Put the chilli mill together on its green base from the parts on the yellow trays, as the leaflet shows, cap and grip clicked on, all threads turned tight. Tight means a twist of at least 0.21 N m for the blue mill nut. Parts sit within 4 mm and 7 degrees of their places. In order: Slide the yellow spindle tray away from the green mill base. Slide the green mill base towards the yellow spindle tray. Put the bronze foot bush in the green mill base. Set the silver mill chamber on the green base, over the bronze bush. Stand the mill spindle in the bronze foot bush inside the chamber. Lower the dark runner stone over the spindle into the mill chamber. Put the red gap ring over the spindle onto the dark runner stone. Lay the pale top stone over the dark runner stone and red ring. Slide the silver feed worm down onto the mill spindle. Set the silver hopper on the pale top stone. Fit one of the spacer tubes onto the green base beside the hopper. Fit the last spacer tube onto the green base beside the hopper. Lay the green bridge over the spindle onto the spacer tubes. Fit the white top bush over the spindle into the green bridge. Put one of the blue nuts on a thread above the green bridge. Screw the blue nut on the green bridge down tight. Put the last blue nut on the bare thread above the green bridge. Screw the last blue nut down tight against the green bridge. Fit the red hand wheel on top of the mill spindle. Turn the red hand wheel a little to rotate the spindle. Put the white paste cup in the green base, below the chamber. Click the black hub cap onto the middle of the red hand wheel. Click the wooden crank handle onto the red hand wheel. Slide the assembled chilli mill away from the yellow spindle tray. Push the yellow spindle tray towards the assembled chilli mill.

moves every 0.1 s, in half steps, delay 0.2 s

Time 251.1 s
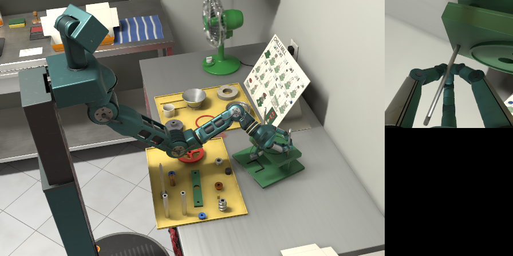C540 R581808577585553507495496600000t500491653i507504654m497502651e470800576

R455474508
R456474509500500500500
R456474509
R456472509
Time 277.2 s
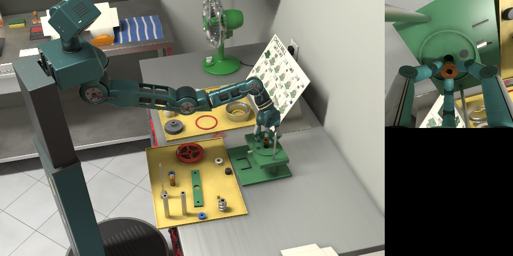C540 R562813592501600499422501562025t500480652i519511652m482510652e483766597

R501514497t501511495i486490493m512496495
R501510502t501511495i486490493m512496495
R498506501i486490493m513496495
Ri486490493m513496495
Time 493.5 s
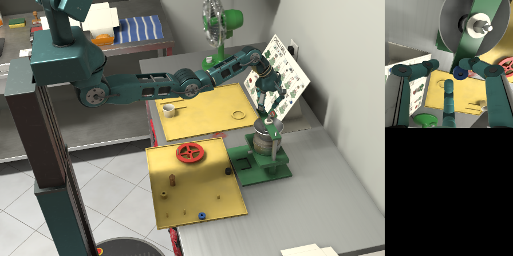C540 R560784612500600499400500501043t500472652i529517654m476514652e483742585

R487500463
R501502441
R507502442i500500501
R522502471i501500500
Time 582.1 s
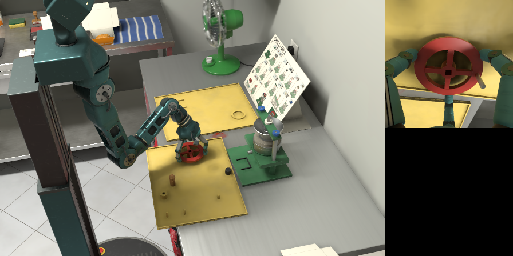C540 R484831602500600500401500516113t500434653i555532653m444532652e423798561

R530400476500518500500
R544402478500520500500
R556406482502520496500
R564410488504518492500
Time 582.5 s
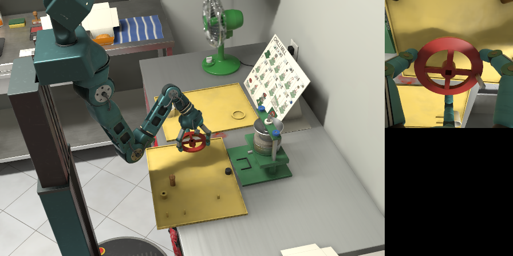C540 R489812597500600501404500527113t500434653i555532653m444532652e433795568

R572418492504518490500
R578422496506516488500
R582428498504516490500
R586432500502514494500
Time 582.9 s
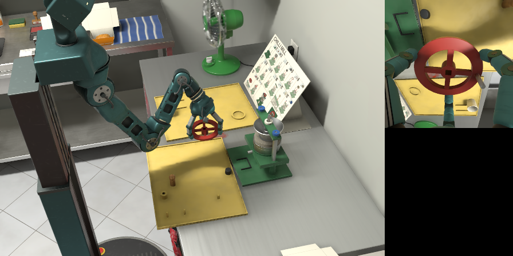C540 R504795596507600504408505539113t500434653i555532653m444532652e448788575

R590436502500514498500
R592438502500512502500
R594442500498512506500
R596444500496512510500
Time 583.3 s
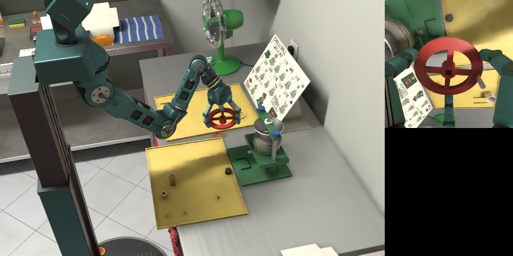C540 R522782596509600504412506548113t500434653i555532653m444532652e464775580

R598446500496512512500
R598448500496510510500
R598450498498510506500
R598454498500510500500
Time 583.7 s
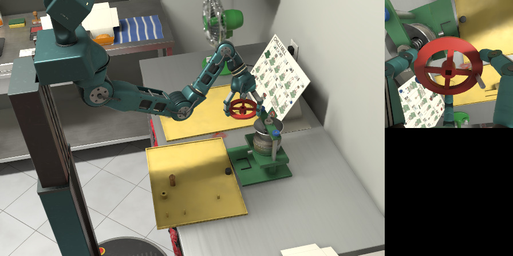C540 R542771596500600500416500555113t500434653i555532653m444532652e481754583

R588470498500510498500
R572490498
R544516500500504496500
R520532500502502496500
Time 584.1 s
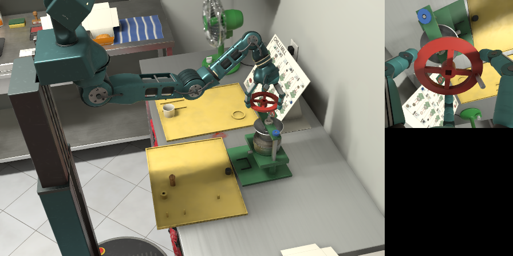C540 R560765595498600499420499560113t500434653i555532653m444532652e490732582

R504530502
hold
hold
hold
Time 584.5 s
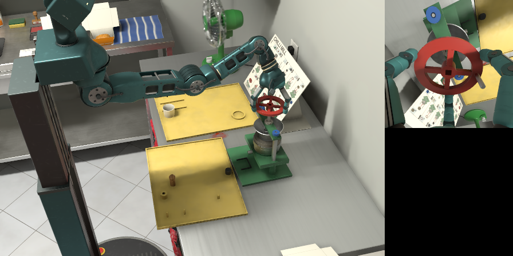C540 R563770595499600500420499561113t500434653i555532653m444532652e491732582

hold
hold
R498502484
R496504470500502500500
R496510470i483492500
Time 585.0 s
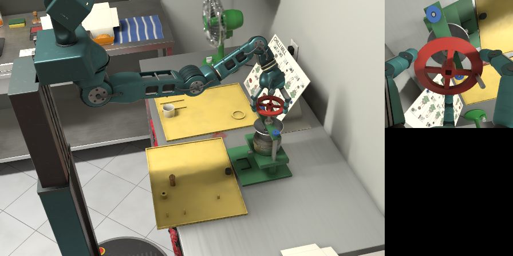C540 R563770594500600500420500561113t500434653i555532653m444532652e490733581

R496512484500502500500
R498516494
R500518500
R500520500
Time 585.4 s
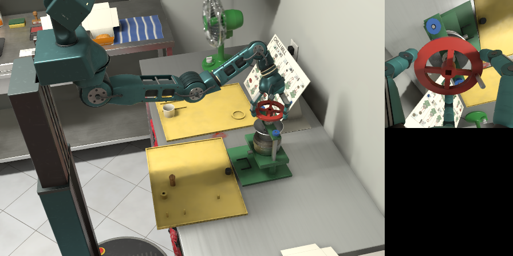C540 R562773590500600500421500562113t500434653i555532653m444532652e490737579

R498518500
R500510498i483492500
Ri483492500
Ri483492500
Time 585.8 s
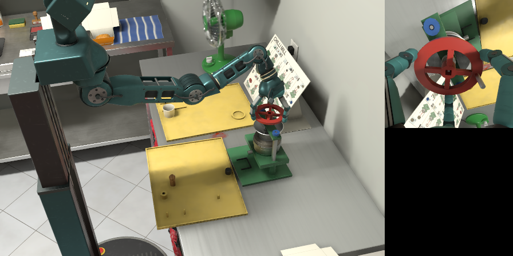C540 R562777590500600500421500562113t500434653i555532653m444532652e490739579

Ri483492500
R498498500i483492500
R498504500i483492500
R498512500i483492500
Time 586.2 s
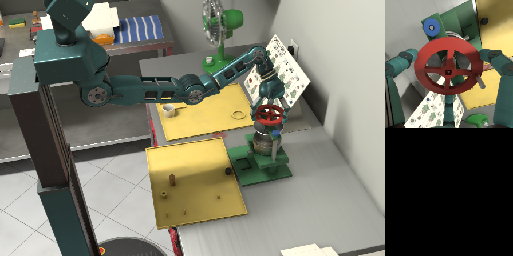C540 R562777590500600500421500562113t500434653i555532653m444532652e490739579

R500516500i483492500
R500516500i483492500
Ri483492500
Ri483492500
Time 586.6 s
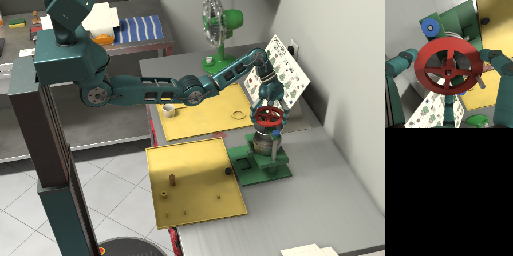C540 R562780590500600500421500562113t500434653i555532653m444532652e489741579

Ri483492500
Ri483492500
R500498500500496500500i483492500
R500498500500480500500i483492500
R500498498500462500500i483492500
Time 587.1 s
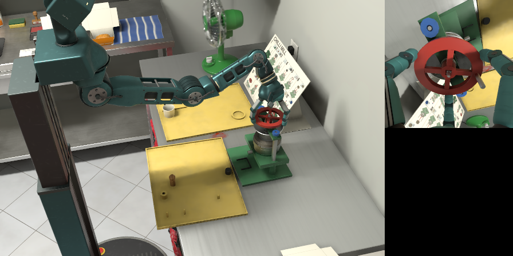C540 R562780590500600500421500561113t500434653i555532653m444533652e489741579

R498498498500452500500i483492500
R498498498500450500500i483492500
R500500500500450500500i483492500
R500500500500450500500i483493500
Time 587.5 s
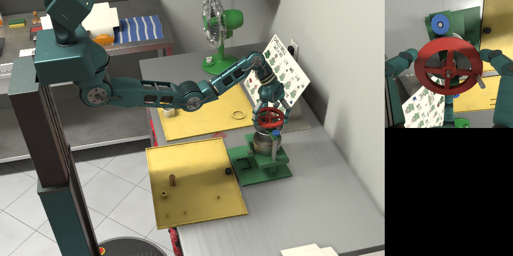C540 R562780590500600500406500534113t500434653i555532653m444533652e488747576

R500498500500450500500i483493500
R500500498500452500500t500508501i487494501m513493501
R500500500500470500500t500503500i496498500m504498500
Rt500499500i501500500m499500500
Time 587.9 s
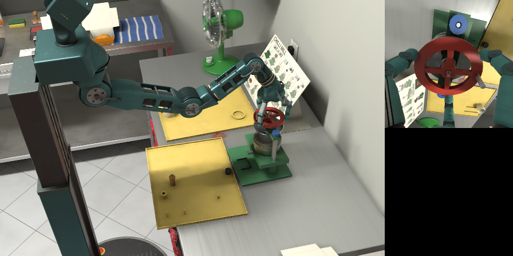C540 R562780590500600499400500499113t500434653i555532653m444533652e487750573

Rt500499500i501501500
Rt500498500i502501500m499501500
Rt500498500i502501500m498501500
Rt500495500i505503500m495503500
Rt500494500i506504500m494503500
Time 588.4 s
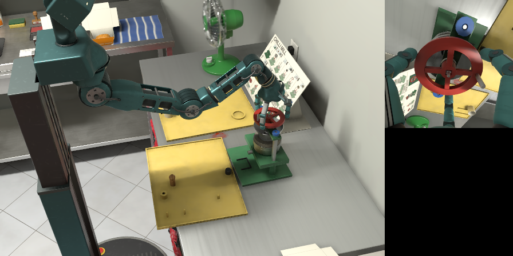C540 R562780590500600499400500495119t500432653i558533652m441534652e487750572

Rm496502500
hold
hold
hold
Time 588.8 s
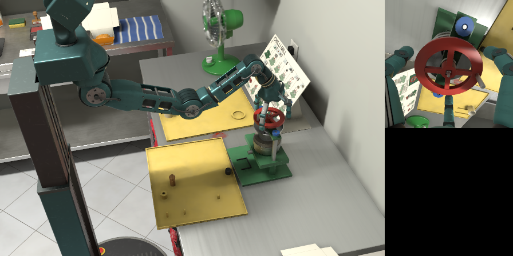C540 R562780590500600499400500495131t500426653i564537653m436537652e487750572

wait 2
R500500500500538500500
R498500500500576500500
R500500502500596500500
R500500502500594500500
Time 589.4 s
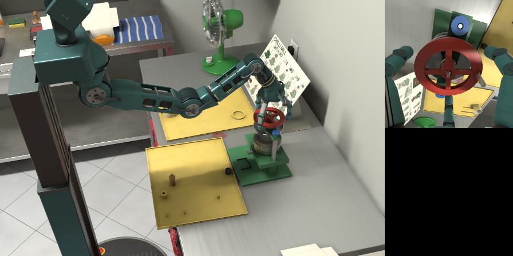C540 R562780590499600500402499520131t500426653i564537653m436537652e487748575

R500498500498586498500
R500498500498574498500
R502500500500562500500
R500500500500538500500
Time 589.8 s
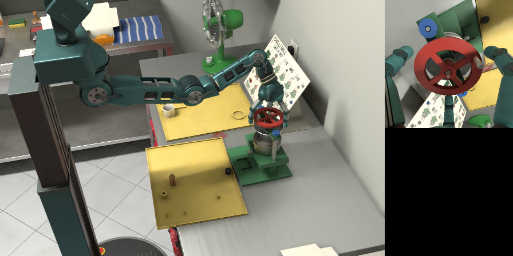C540 R562780590500600500432500573131t500426653i564537653m436537652e490737580

hold
hold
Rt500505500i497498500m503498500
Rt500507500i496498500m505497500
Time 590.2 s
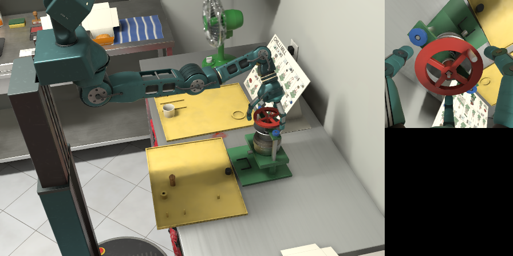C540 R562780590500600500445500583131t500426653i564537653m436537652e491730581

Ri496498500
Ri496498500m505497500
Ri496498500m505497500
Rt500501500i496498500m505497500
Rt500502500i496497500m500500501
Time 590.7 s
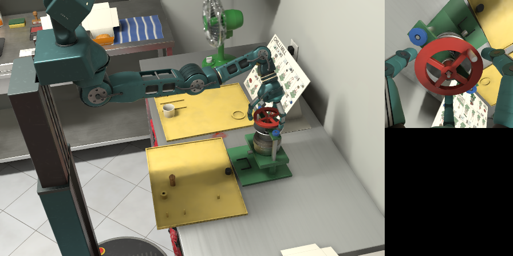C540 R562780590500600500445500583118t500433653i558534652m442533652e491730581

Rt500503500i500500501m499500500
Rt500501500i497498500m505497500
Rt500505501i491495501m512493501
Rt500510501i484491501m518490501
Rt500511500i483491500m518490500
R500500500500494500500t500511500
R500500500500474500500
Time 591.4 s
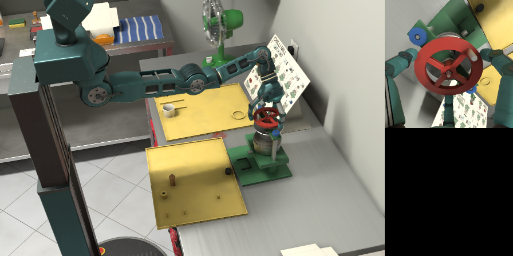C540 R562780590500600500445500583114t500434653i557533653m444532652e491730581

R500498498500454500500
R500498498500444500500
R500500498500442500500
R500500498500442500500
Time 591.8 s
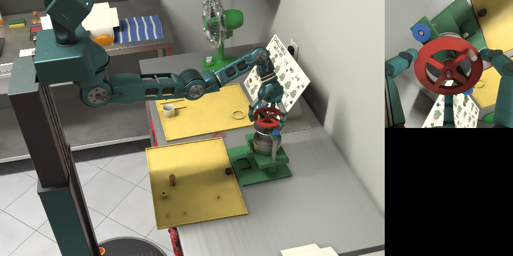C540 R562780590500600500428500569113t500435653i556533653m444532652e489740579

R500498498500442500500
R500498498500442500500
R500500500500442500500
R500500500500442500500
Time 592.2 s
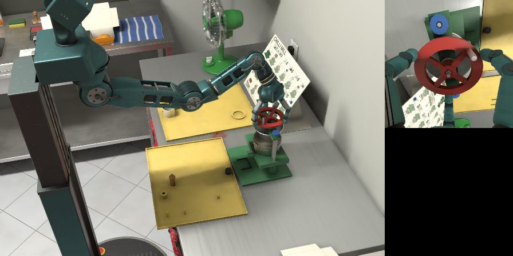C540 R562780590500600499406500534113t500435653i556533653m444532652e487748576

R500498498500448500500t500507501i489494501m512493501
R500498498500468500500t500502500i497498500m503498500
Rt500499500i501500500m499500500
Rt500499500i501501500m499501500
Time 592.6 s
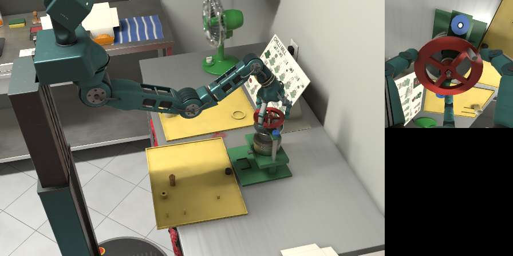C540 R562780590500600499400500496114t500434653i557533653m444532652e487751573

Rt500498500i502501500m499501500
R500500500t500497500i502501500m498501500
Rt500494500i505503500m495503500
Rt500494500i505503500m494503500
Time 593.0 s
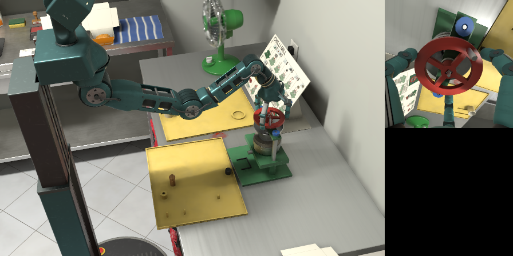C540 R562780590500600499400500495118t500432653i559534653m442534652e487751572

hold
hold
hold
hold
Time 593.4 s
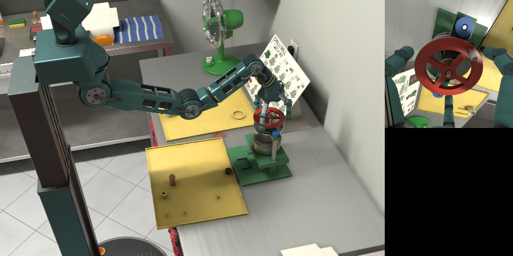C540 R562780590500600499400500495131t500426653i563537653m436537652e487751572

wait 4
R498500500
hold
hold
R500500500500502500500
R500500500500524500500
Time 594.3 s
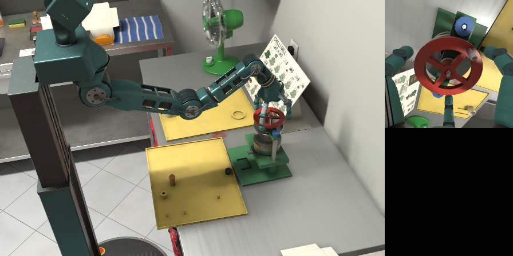C540 R562780590500600499400500495131t500426653i564537653m436537652e487751572

R500500500500546500500
R500500502500558500500
R500500502500556500500
R500500500500538500500
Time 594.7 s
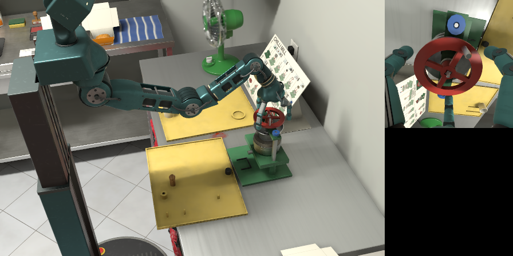C540 R562780590500600500402500521131t500426653i564537653m436537652e487749575

R500498500
hold
Rt500504500i498499500m503498500
Rt500507500i496498500m505497500
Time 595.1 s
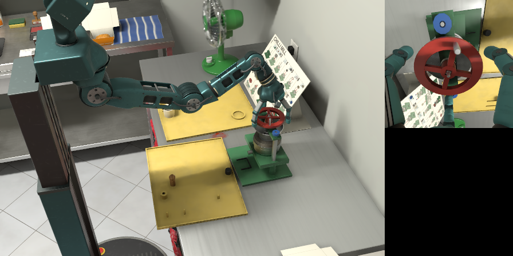C540 R562780590500600500407500538131t500426653i564537653m436537652e488746577

Rt500506500
Rt500503500i496498500m505497500
Ri496498500m505497500
Rt500501500i496498500m505497500
Rt500502500i496498500m501499500
